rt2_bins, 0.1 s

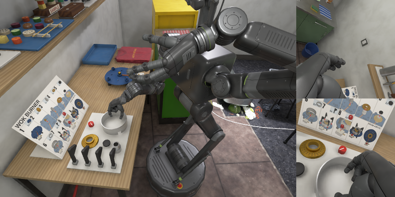R 413 -127 116, 17 19 -97, 75 -67 0, 30, tips 15 16 124, 15 78 126, 6 43 74, -10 40 66, -22 39 60. L 379 218 684, 68 -72 -16, -63 -68 37, 96, tips 15 12 123, 21 -106 124, 4 -106 125, -13 -107 122, -28 -104 102. Base. Camera 527 593 901, -30 -67 -68, -91 42 -1

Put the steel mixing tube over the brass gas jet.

0 134 146 128 130 126 133 176 128 128 128 128 128 128 128 128 128 128 128 128 128 128 128 128 128 128 128 128 128 0 128 128 128 128 128 128 128 128 128 128 128 128 128 128 128 128 128 128
